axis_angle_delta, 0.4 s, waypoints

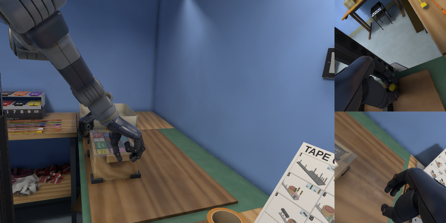R 319 -267 165, 0 0 -100, 100 1 0, 24, tips 15 27 124, 24 66 125, 6 66 125, -10 40 66, -21 39 60. L 233 374 27, 0 0 -100, 97 25 0, 12, tips 15 -32 125, 24 -58 126, 6 -59 125, -10 -40 66, -22 -39 59. Base. Camera 172 -905 462, 38 90 -22, 92 -38 8

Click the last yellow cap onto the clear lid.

right position: 0.0 0.0 0.0; gripper: 2.3; thumb: 0.0 0.0 0.0; index: 0.0 -0.1 0.0; middle: 0.0 -0.1 0.0; ring: 0.0 0.0 0.0; little: 0.0 0.0 -0.1
left position: 0.0 0.0 0.0; rotation: -0.42 0.90 0.13 0.1; gripper: 0.0; thumb: 0.0 -0.8 -0.1; index: -0.1 0.4 -0.1; middle: 0.0 0.4 0.0; ring: 0.0 0.0 0.0; little: 0.0 0.0 -0.1
